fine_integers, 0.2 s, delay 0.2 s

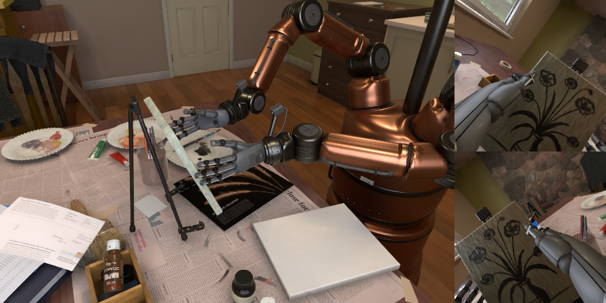R 724 -55 951, 59 80 -10, 80 -59 -6, 31, tips 58 74 73, 27 113 88, 5 123 92, -18 115 89. L 732 30 949, 61 -79 -6, -79 -61 6, 31, tips 57 -74 72, 28 -113 88, 5 -122 93, -18 -115 89. Camera 977 580 1315, -39 -76 -52, -88 47 -1
72431,-5450,95134,-17648,-8316,-15428,3139,5772,7396,7251,2733,11339,8808,478,12252,9227,-1843,11491,8857,73161,2956,94916,17422,-7921,15880,3096,5734,-7399,7250,2772,-11344,8806,488,-12166,9320,-1811,-11516,8856

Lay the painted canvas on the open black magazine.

68551,-5295,94381,-18910,-7610,-11785,1615,5784,7406,7256,2748,11353,8794,494,11204,10052,-1688,10520,9571,68540,1260,93624,19047,-5941,12973,1617,5763,-7385,7246,2780,-11358,8793,497,-11010,10159,-1703,-10610,9561
